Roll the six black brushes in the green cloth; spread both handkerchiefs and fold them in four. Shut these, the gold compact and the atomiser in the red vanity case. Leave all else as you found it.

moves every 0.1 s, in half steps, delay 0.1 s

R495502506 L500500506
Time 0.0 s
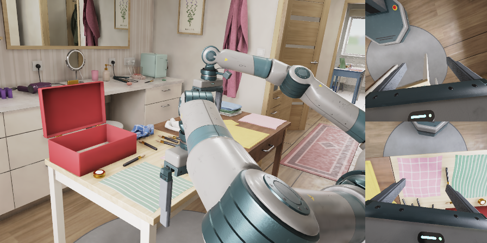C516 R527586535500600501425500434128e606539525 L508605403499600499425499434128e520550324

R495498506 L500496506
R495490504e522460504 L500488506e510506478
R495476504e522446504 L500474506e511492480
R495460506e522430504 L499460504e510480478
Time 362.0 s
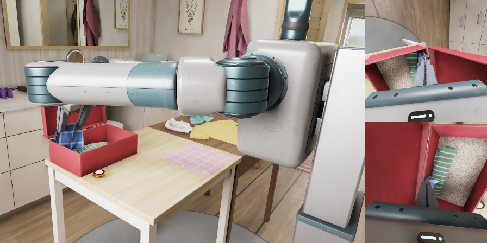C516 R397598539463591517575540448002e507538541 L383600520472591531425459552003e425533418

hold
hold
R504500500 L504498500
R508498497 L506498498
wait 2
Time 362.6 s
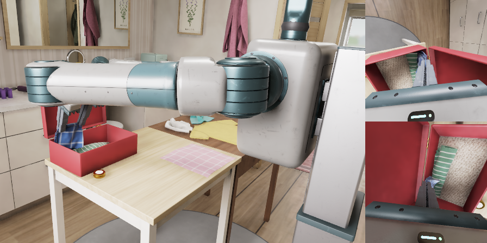C516 R398598539463591517575540448002e507538542 L384600520472591531425459552003e425533418

hold
hold
R504506500 L504504500
R504512500 L504510500
R506520498 L506520498
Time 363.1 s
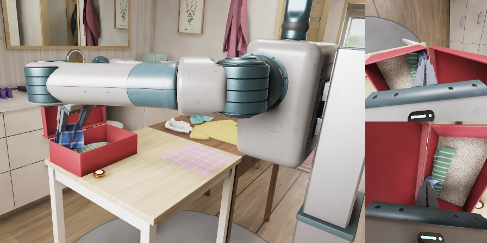C516 R398598538463591517575540448002e508538542 L384601520472591531425459552003e425533417

R506526498 L505526497
R509530496499502503500 L508530495
R513530494498502501500 L512528492500500500500
R521524489497500499500 L520524487499500498500
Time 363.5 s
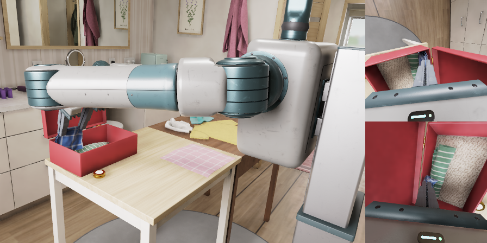C516 R399602538463591517575540447002e508541542 L385605519472591531425460552003e425535417

R527520483497500495500 L527520483497500495500e498500489
R532516479496500493500 L532516479496500493500e497496492
R534514476495500492500 L535512477495500492500
R535512477494500490500 L537512476494500490500
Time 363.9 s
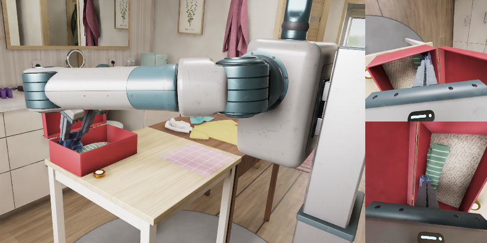C516 R402605535465592515576538447002e510543544 L388608516475592529424462553003e425536415

R535512477491500489500 L537514476491500489500
R535512477490500488500 L536514475490500488500
R535512477490500488500 L535512477490500488500
R530510481492500488500 L530510481492500488500
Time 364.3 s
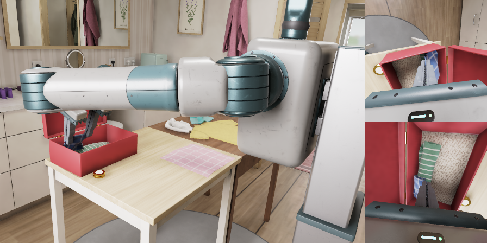C516 R408608531470595511578530445002e511544545 L394610512481595525422470554003e425536413

R524508485495500492500 L525508484494500490500
R515506490497500495500
hold
hold
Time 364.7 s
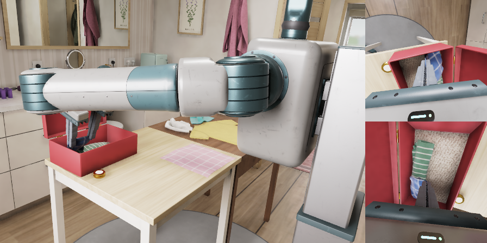C516 R411609529475596508579525444002e511545545 L397611509486597522420476555003e425537413

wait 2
L503500501
R506502498499500498500 L504502500
R509504496498500497500 L509504496499500498500
R516508492497500495500 L516510492495500496500
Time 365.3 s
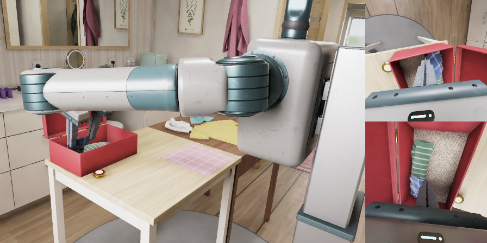C516 R411609528476597507579524444002e511545545 L398611509486597522420476555003e425537413

R522514486493500493500 L524514485493502493500
R529518482491500489500 L529518482491502489500
R532520479490500488500 L532520479490500488500
R532522479491500487500 L532522479491500489500
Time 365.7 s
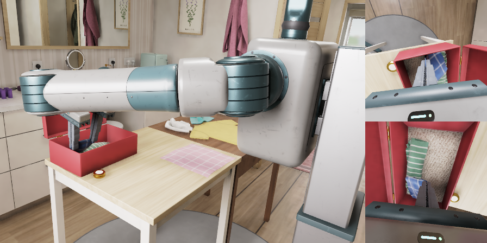C516 R415611526480598503580518443002e511546545 L401614507490598518420482557003e425537413

R530524481492500488500 L530524481491500489500
R528526484494500490500 L529526482494500490500
R525528487495500492500 L524528485495500492500
R523530488495500492500 L522530486495500492500e501506502
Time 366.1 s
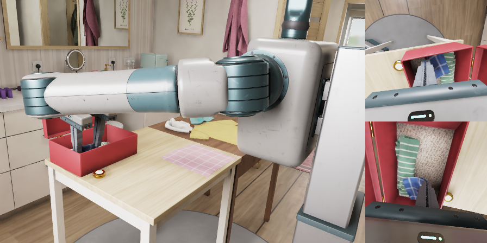C516 R419615523486599499581511443002e511548544 L405618504496599513419489557003e425539413

R522530486496500493500 L520530487493500493500
R520530487494500494500 L519530488494500494500
R519530488494500494500 L519528488494500494500
R518530491494500494500 L517528489496500493500
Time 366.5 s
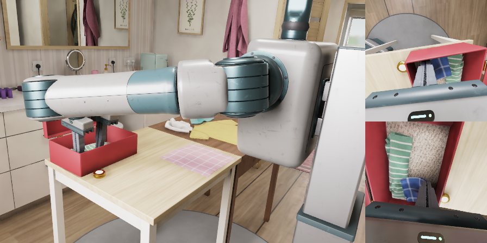C516 R422620521490599496582506443002e512551544 L408623502500599510418494557003e425541413

R515528490497500495500 L513524491
R513524491498500497500 L510524494498500497500
R512522492498500497500 L509520496498500497500
R513522494498500497500 L508520497
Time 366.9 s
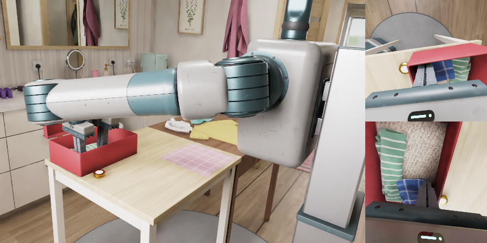C516 R424625519493600494582502442002e512554543 L410627500503600508418498557003e426543413

R511522495498500497500 L506518498498500497500
R509522496 L506516498
R507520496 L506514498
R507518496 L505514497
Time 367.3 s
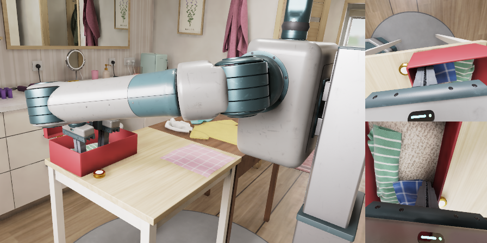C516 R425628518495600493582500442002e512556542 L411629500505600508418499557003e426545414

R506514498 L505514497
R504510500
L502512496
hold
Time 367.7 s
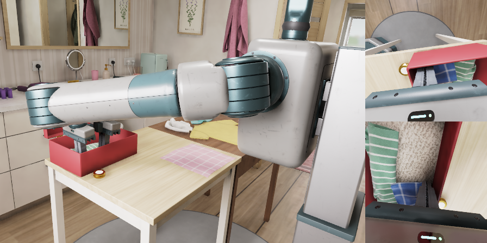C516 R426630518495600493582500443002e512557542 L411630500505600508418499557003e426546414

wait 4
R501502502
hold
hold
hold
R499500503 L502504499
R498498504500500500512 L500502500498500501512
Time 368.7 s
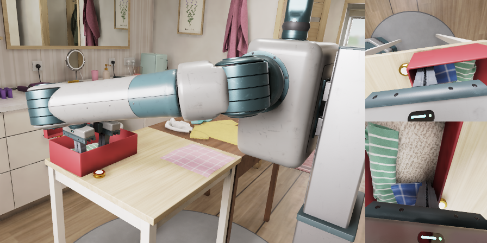C516 R426630518495600493582500443002e512557541 L411630500505600508418499557003e427546414

R498498504 L500502500
hold
L503498501
hold
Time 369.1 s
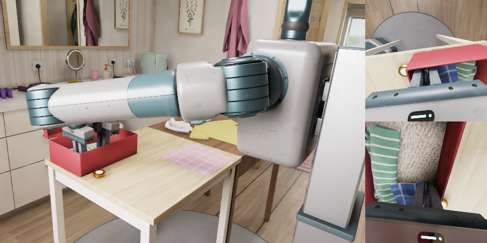C516 R425630518495600493582500443014e512557541 L411631500505600507418500557015e427546414

hold
hold
hold
hold
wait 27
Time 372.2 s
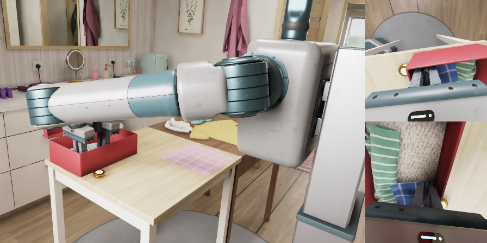C516 R425630518495600493582500443014e512557541 L411630500505600507418500557015e427546414

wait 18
R503496501 L503494501
R503490501 L503488501
R503480501 L503480501
R503474501 L503474501
R503472501 L503468501502500499500
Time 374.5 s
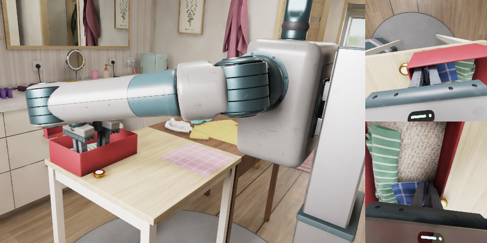C516 R425629519495600493582500443014e512556541 L411629500504600507418500557015e426545414

R504470502 L504466502
R506462506 L504460502
R508452512 L502452503
R510438520 L499442503e494460499
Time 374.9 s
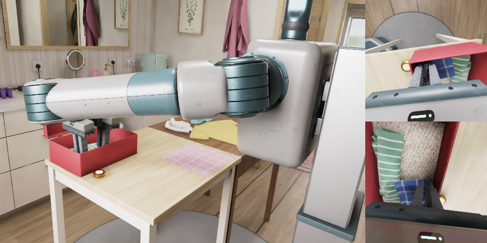C516 R425623519495600493582500443014e512553543 L411623500505600508418500557015e426542413

R513430525 L500434504
R515424526 L500428504
R515424526 L500430504
R512436523 L499438506
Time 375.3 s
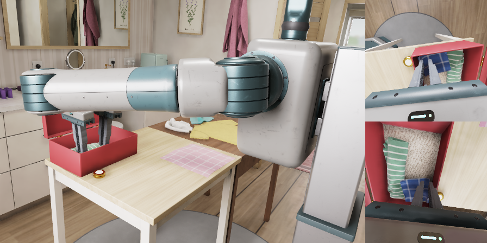C516 R426612522495600493582500443014e513548548 L411613501505600508418500557015e425536413

R511448517 L500454504
R509470511 L502472503
R506484506 L503488501
hold
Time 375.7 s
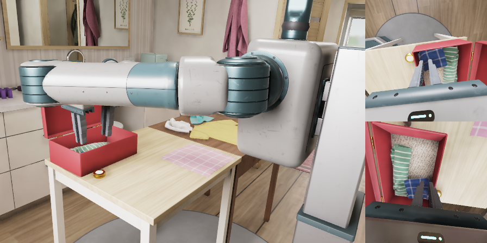C516 R428603525495600493582500443014e514543551 L410604501505600508418500557015e424532414

hold
hold
R518500505500492500500 L511500498498500501500
R535500513502482499504 L520498494497502502503
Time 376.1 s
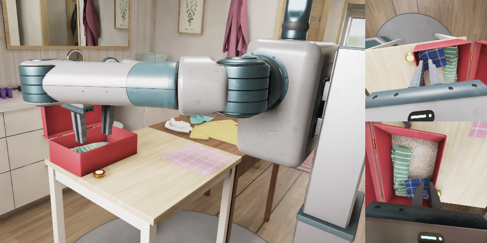C516 R428602525495600493582500443014e514543551 L410603501505600508418500557015e424532414

R557498523503470498500 L533498488495502503500
R573496529506462498503 L542498485495502503505
R585496533506456498500 L549498483493502504500
R589496535506452498500 L550498482493502504500
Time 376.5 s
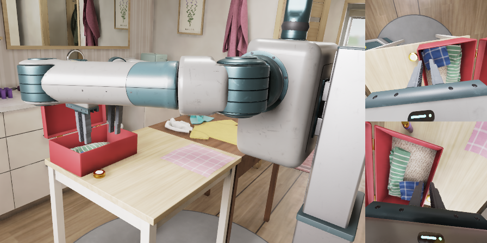C516 R437602529497600495590501457021e519543557 L415603500504600506419500558021e424531413

R591496534505452497500 L551498484493502504500e499486498
R589496535507452496504 L551498484493502504504e499484498
R588498534507452496500 L553498487
R587500535505452497500 L554502491495502503500
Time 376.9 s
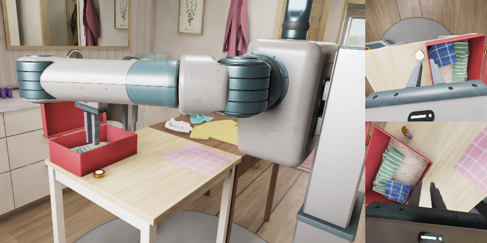C516 R451601535499600498599501484025e529543568 L423603497501600502419499559025e424530411

R583502532503452498500 L557504499
R580504532502450499503 L561504506497502499503
R577506531499450498500 L562506512
R576508530499450498500 L563508517
